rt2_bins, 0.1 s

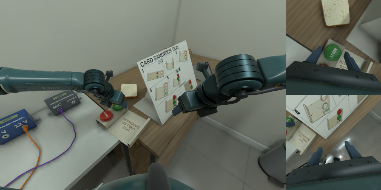R 398 -113 149, 41 15 -90, 36 -93 1, 72. L 488 170 61, 43 -11 -90, -23 -97 1, 72. Base. Head 6 40. Camera 114 9 445, 76 8 -64, 10 -99 0

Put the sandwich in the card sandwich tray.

0 128 128 128 128 128 128 88 128 128 129 128 128 128 86 128 128 128 128 128
